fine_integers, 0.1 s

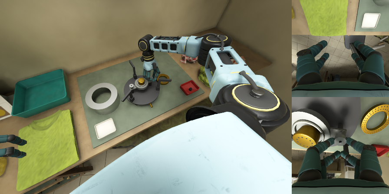R 466 -329 131, -31 -1 -95, 4 -100 -1, 23, tips 19 -19 131, 19 20 131, -19 7 127, -19 -7 127. L 347 294 313, 0 -3 -100, -11 -99 3, 62, tips 19 39 131, 19 -39 131, -19 -39 131, -19 39 131. Base. Head -34 59. Camera 111 -38 663, 42 -29 -86, -56 -83 0
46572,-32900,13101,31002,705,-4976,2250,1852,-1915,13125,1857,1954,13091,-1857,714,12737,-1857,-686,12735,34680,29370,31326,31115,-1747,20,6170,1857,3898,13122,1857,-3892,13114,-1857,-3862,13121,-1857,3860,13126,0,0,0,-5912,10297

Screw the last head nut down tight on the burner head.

46754,-33757,13049,29535,8118,-4652,2711,1854,-2226,13121,1857,2264,13090,-1857,1019,12733,-1857,-990,12731,34613,29383,31340,31112,-1747,28,6209,1857,3918,13123,1857,-3843,13116,-1857,-3837,13121,-1857,3894,13127,1,4,3,-5910,10292
